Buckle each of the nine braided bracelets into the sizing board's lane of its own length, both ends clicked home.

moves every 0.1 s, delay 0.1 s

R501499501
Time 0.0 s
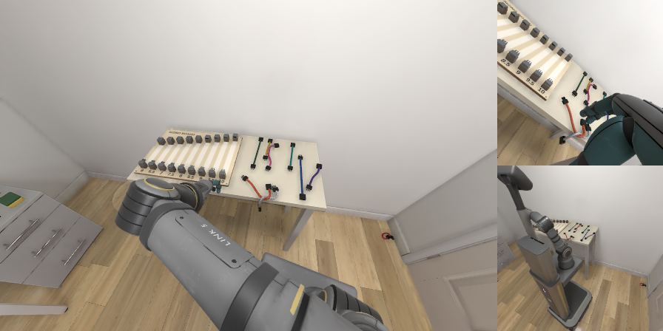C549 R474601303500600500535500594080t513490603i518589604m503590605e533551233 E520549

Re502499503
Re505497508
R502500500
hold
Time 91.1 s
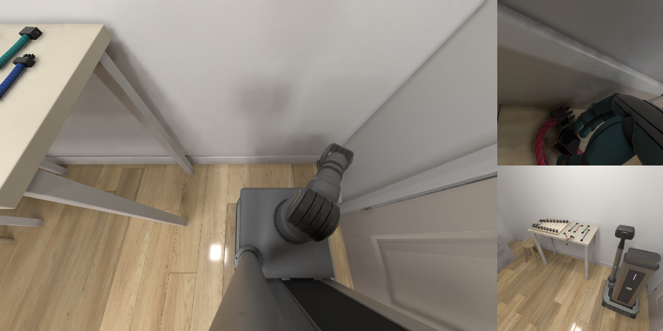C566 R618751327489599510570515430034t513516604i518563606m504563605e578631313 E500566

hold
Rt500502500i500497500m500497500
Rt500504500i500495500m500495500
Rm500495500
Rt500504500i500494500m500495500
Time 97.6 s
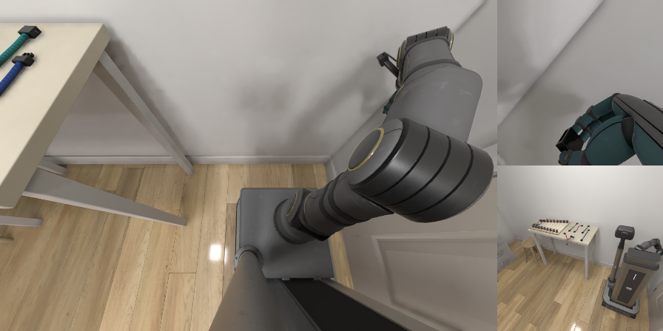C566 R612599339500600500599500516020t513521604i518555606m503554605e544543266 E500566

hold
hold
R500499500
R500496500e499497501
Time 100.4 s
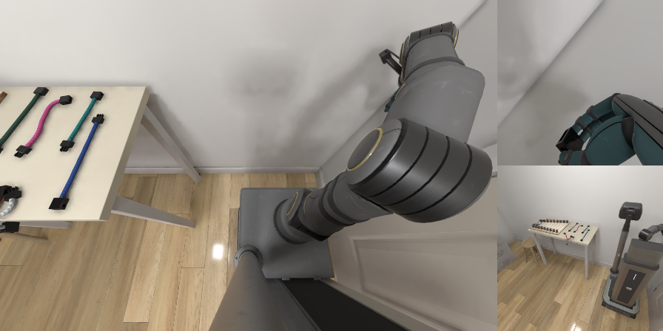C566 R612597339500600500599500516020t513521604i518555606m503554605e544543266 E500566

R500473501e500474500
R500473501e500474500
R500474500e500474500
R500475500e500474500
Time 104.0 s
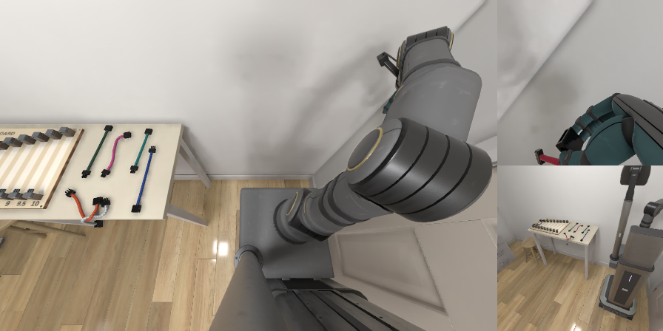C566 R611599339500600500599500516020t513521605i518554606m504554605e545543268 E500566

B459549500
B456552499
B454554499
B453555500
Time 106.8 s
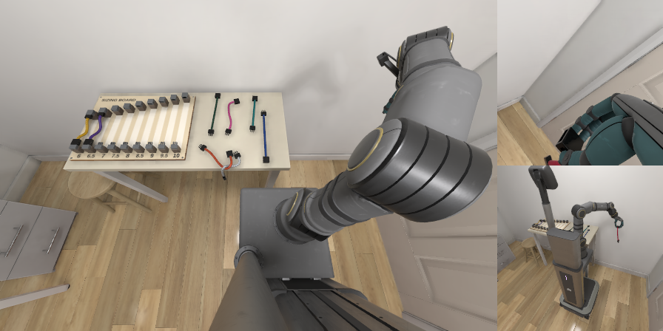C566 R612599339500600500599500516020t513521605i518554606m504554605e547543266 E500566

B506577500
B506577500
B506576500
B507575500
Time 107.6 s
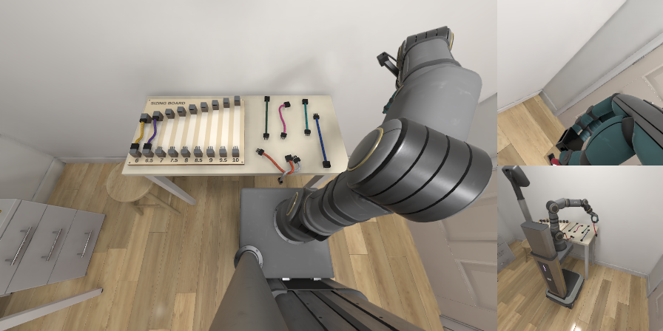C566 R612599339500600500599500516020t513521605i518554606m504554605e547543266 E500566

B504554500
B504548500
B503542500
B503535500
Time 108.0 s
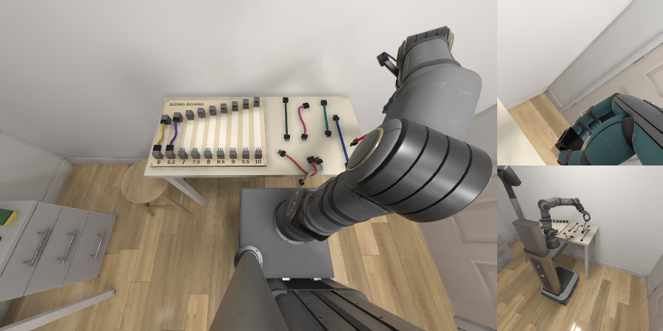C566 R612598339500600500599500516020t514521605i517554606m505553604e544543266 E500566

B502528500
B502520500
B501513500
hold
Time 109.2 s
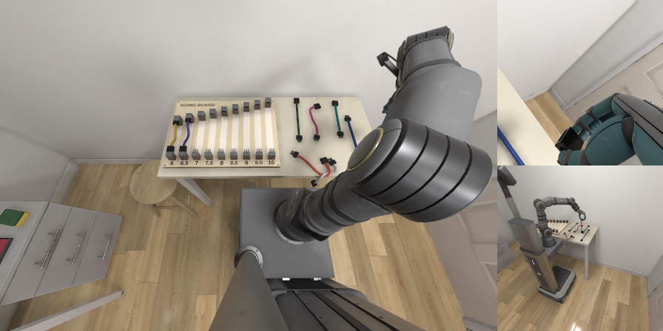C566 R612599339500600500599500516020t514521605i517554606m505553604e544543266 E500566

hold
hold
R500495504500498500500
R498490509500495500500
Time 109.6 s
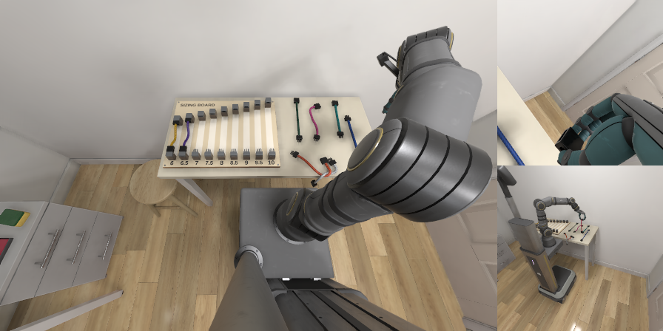C566 R612599339500600500599500516020t514521605i517554606m505553604e544543266 E500566

R495483519500490500500
R491479529500485500500
R486477538500481500500
R482477543500478500500
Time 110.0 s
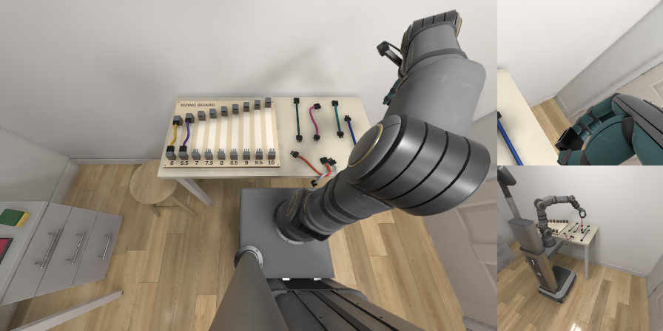C566 R610593345500600500596500528020t514521605i517554606m505553604e544543268 E500566

R477479545500476500500
R473481546500476500500
R469484545501476500500
R465487545501476500500
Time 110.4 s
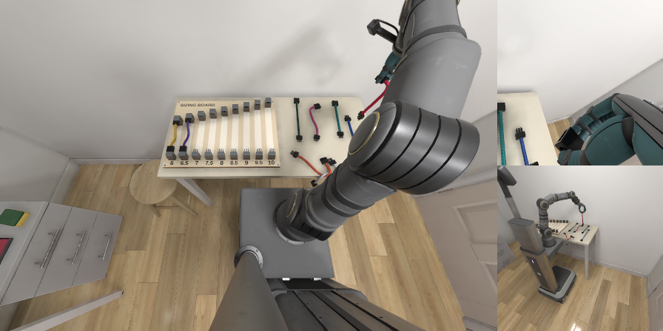C566 R602586360500600500585500553020t514521605i517554606m505553604e546543273 E500566

R460490544501476500500t500520494i500490497m499492496
R456492543500476500500
R451495540500476501500
R448498537500476501500
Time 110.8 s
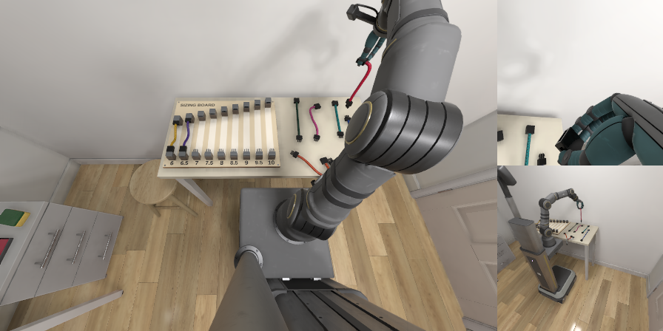C566 R588582375500600500566500575020t513521605i518554606m503554604e547545280 E500566

R443501532500476501500
R439503529500476500500
R436506523501476500500
R435508518501477500500
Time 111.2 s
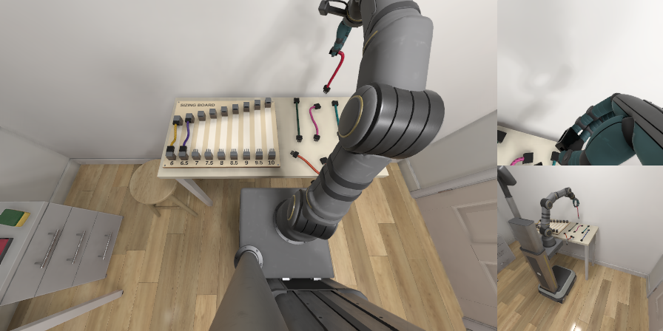C566 R571582385500600499546500589020t513521605i518554606m503554604e547546285 E500566

R434511511501477501500
R433512505500476500500
R433514499500476501500
R434514494500476500500
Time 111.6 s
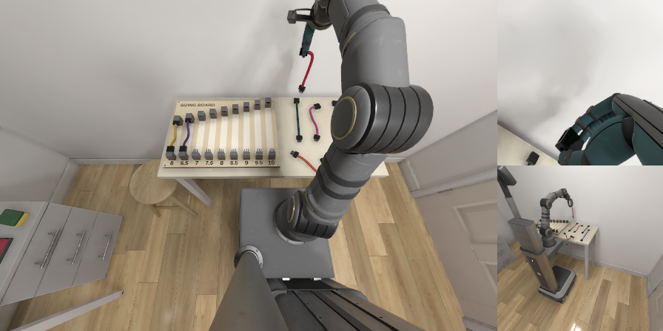C566 R546586390500600500516500599020t513521605i518554606m503554604e545546286 E500566

R436515488500476501500
R438516484500476500500
R441516480500476501500
R443517478500476500500
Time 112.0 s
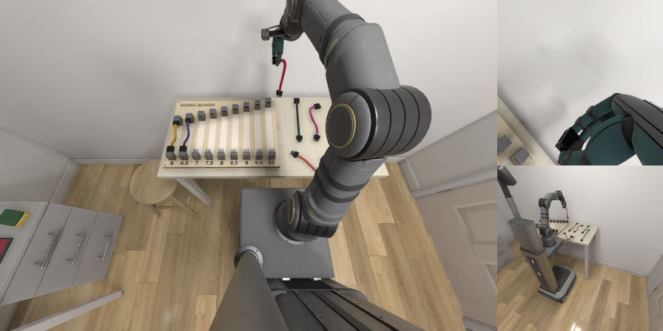C566 R524592386500600500488500599020t513521605i518554606m503554604e542546284 E500566

R446518475499476500500
R448518473500476500500
R451519472500477501500
R453520470500477501500
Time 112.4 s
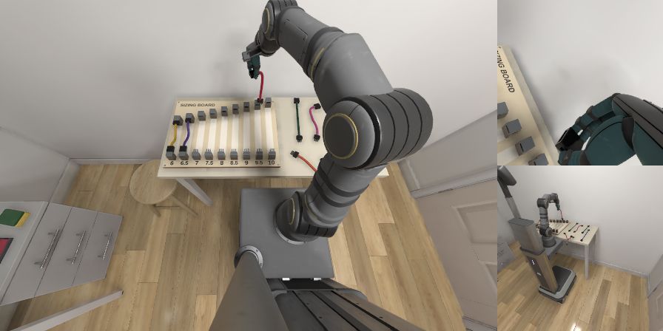C566 R505598378500600500460500592020t513521605i518554606m503554604e540545281 E500566

R454522470499476501500
R456523469499476500500
R461523472500478500500
R466521475500481500500
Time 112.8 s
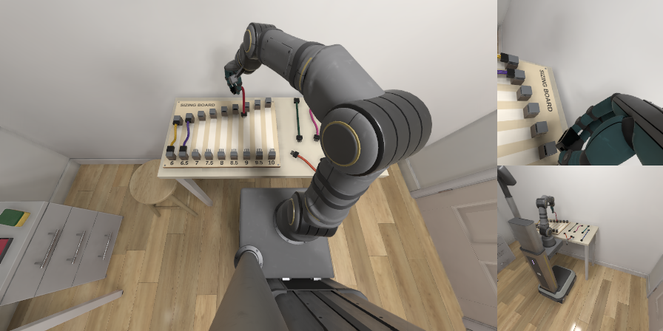C566 R491605369500600500439500579020t513521605i518554606m503554604e539544279 E500566

R475517482500486501500
R483512488499491501500
R492506494
R497502497500498500500
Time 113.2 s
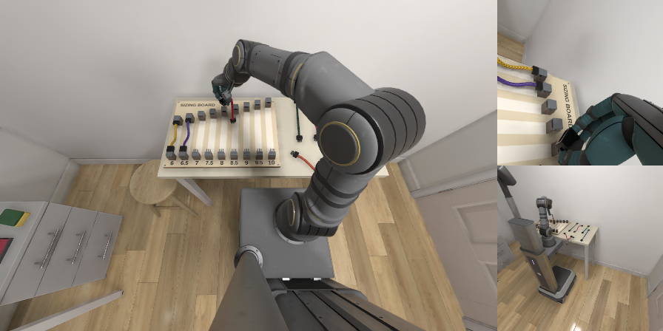C566 R480611361500600500425500566020t513521605i518554606m503554604e538544280 E500566

R496500496500498500500
R491500493500496500500
R480502486500492500500
R471505479500488500500
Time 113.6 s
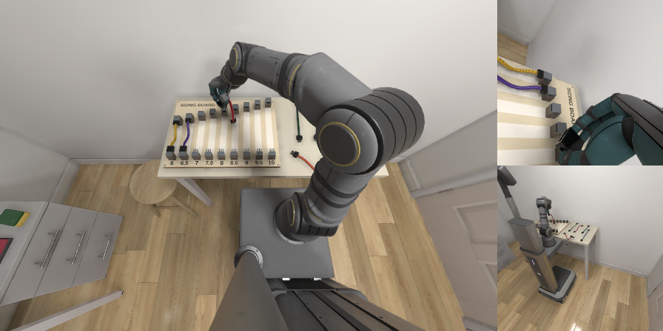C566 R478612360500600500423500563020t513521605i518554606m503554604e538545280 E500566

R464510474500483500500
R463516471500480501500
R465521473500478501500
R468524475500477501500
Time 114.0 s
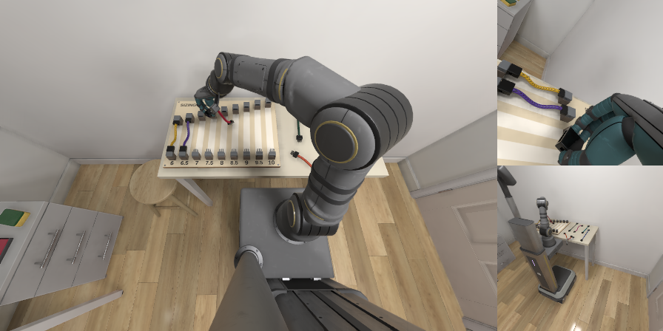C566 R466616351500600500412500547020t513521605i518554606m503554604e537545282 E500566

R472527477499477500500
R475530479499477500500
R478534480500477500500e498515533
R481537481500477501500
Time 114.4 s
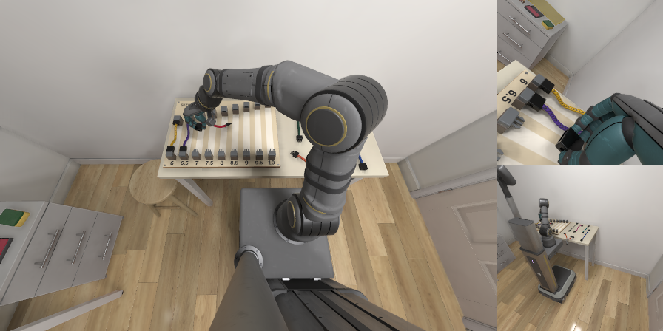C566 R457624344500600500403500525020t513521605i518554606m503554604e535548290 E500566

R485538483500480501500
R488536485500483500500
R492529489500489500500
R495520493500493500500t500521493m501492497
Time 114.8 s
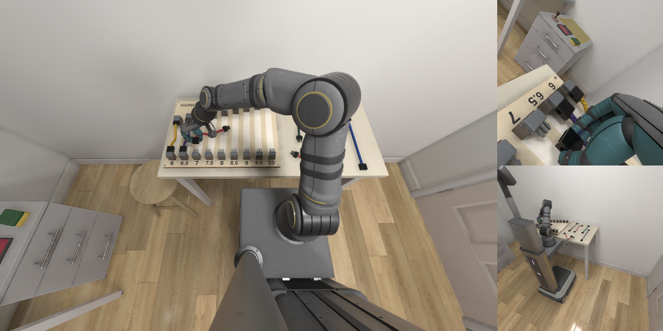C566 R451638337500600500400500498020t513521605i518554606m503554604e534554301 E500566

R499510497
hold
R501500500
hold
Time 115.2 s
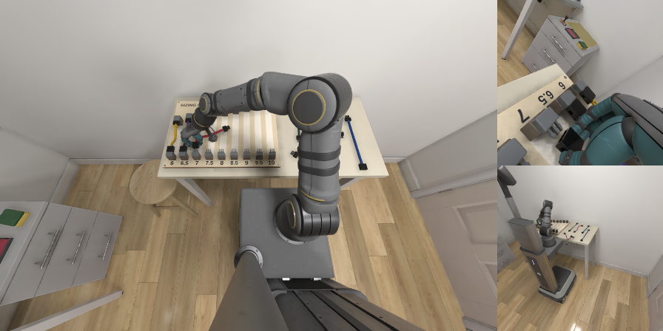C566 R450642336500600500400500494020t512521604i518554606m504554605e534557304 E500566

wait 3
R501499500
R501499500500499500500
hold
R501499500
hold
hold
R502501499498502507500t503526490i499486495m500490496
R504502498497503512500t503528489i499485494m500489495
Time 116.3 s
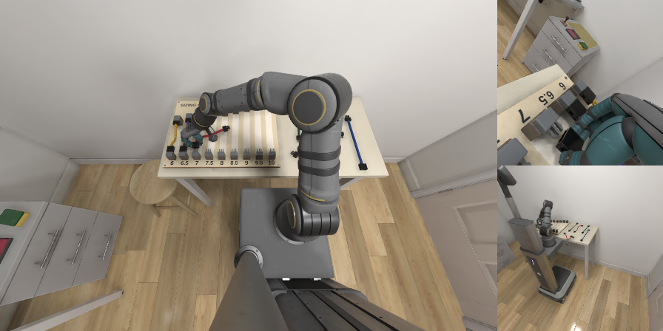C566 R450642336500600500400500493020t512521604i518554606m504554605e534557304 E500566

R505502496497503512500i499484494
R504500493
R502499490499501502500
R501499489
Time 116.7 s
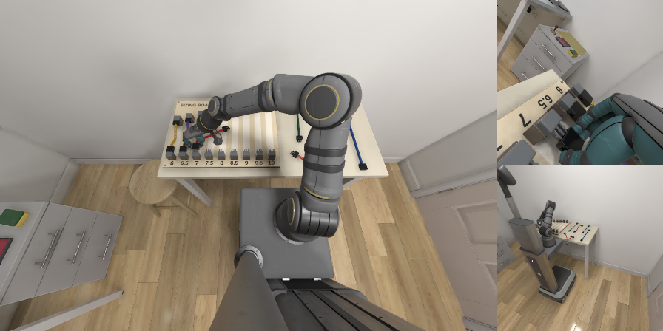C566 R450643334488599497401488496020t513522604i517554605m504554605e540559307 E500566

R501499488500502500500
R502500489500503500500
R503500488500504500500
R503500486499504500500
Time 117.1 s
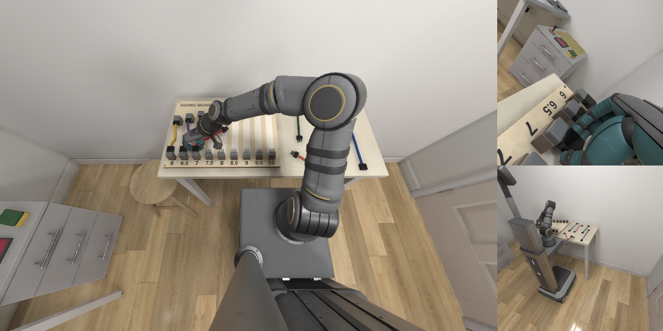C566 R450643331488599498401488498020t512522604i517554605m504554605e541557305 E500566

R503500485499503500500t507527490m500487495
R503500485499503500500
R503499488
Rt507525491i500481493m501488496
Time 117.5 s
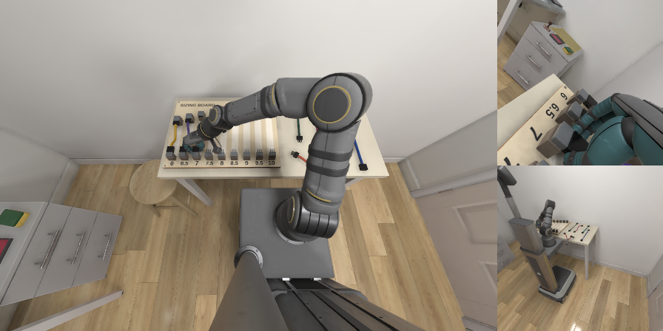C566 R451643329488599498401488503020t508523604i517555606m503556605e542555303 E500566

hold
hold
hold
R501500496
R500499499
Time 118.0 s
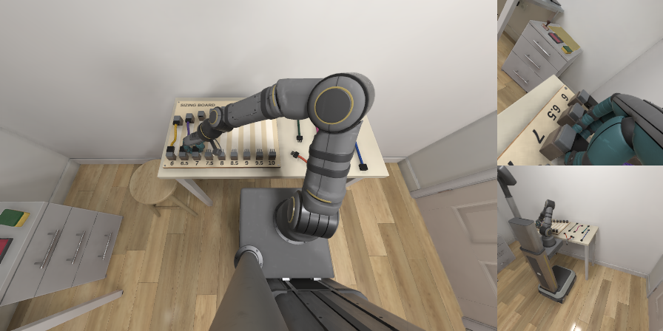C566 R451643327488599499401488505020t507524604i516556606m503557606e542555302 E500566

R499499501
R498499503
hold
hold
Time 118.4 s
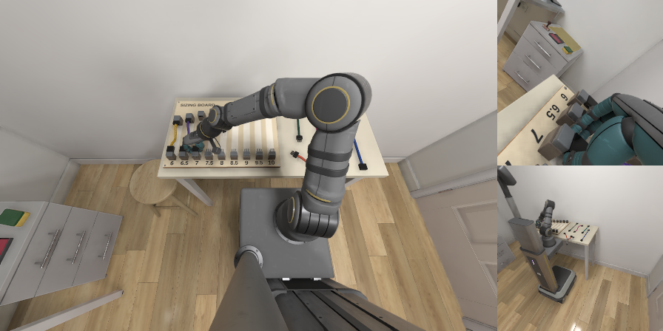C566 R450643329488599498401488504020t509522604i517554606m503555606e541556303 E500566

hold
Rt504520493i500487495m500493497
Rt501507499i500496499m500497499
Rt500499500i500501500m500501500
Ri499502500m500502500
Rt500499500i500502500m500502500
Rt500499500i500503500m500503500
Rt501497500i500505500m500505500
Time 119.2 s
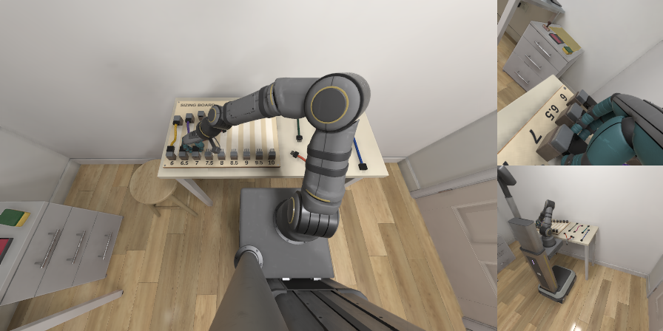C566 R450643329488599498401488504025t509519604i517556606m503557606e541556303 E500566

Rt503497500m500504500
Rt504499500i500503500
Rt503501500
R501499501t501499500i501502500m500502500
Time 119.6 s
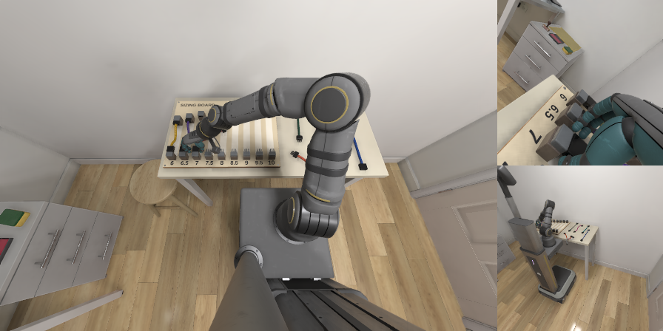C566 R450643329488599498401488504032t512516604i517561606m503561606e541556304 E500566

R501495501500501500500i501503500
R502490502500504499500t500498500
R505486504500508499500i500501500
R507485507500513498500
R511486513500518498500
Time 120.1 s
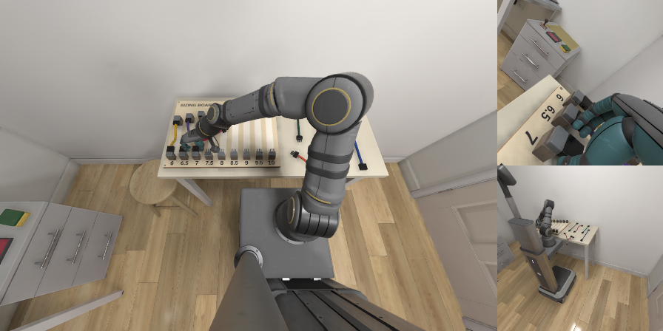C566 R450641329488599498401489507035t512515604i518564606m503563606e540554301 E500566

R514488517500521497500
R517490521500522497500
R520491524500522497500
R522491528500522497500
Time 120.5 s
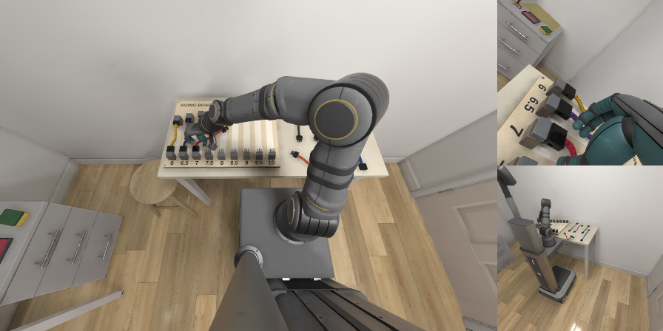C566 R455636335492600500405492530035t512515604i518563606m503563606e538549292 E500566

R525492531499522497500
R526494534499522497500
R528495535499522497500
R528496535499522497500
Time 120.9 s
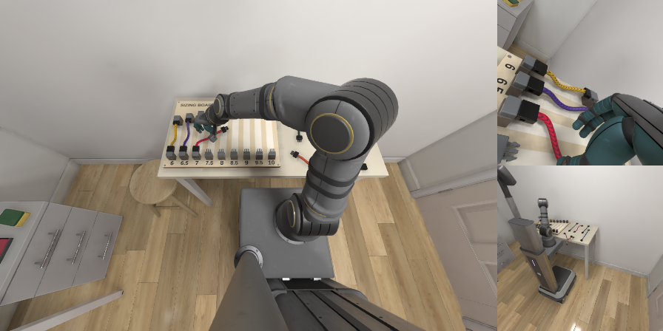C566 R463634345495600501416495554035t512515604i518563606m503563606e536546286 E500566

R527496534499522498500
R526497532499520498500
R523498529499517498500
R519499523499512498500
